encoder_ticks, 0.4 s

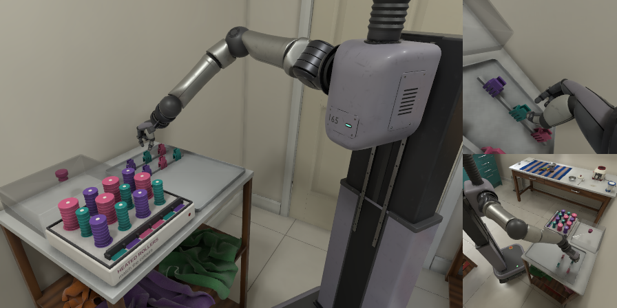R joints 129 73 9 87 42 41 -75, 459 -549 71, 8 -12 -99, 54 -83 14, 11, tips 13 22 104, 13 56 106, 5 37 63, -8 34 55. Torso joints 812. Base. Camera 610 445 521, -39 -80 -45, -90 44 1
3516,2873,2155,3036,2530,2516,1200,11,13,22,104,13,56,106,5,37,63,-8,34,55,812,0,0,2048

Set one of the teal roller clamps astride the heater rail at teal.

3437,2847,2186,3010,2513,2490,1254,11,13,23,105,13,55,106,5,37,63,-8,34,55,812,0,0,2048
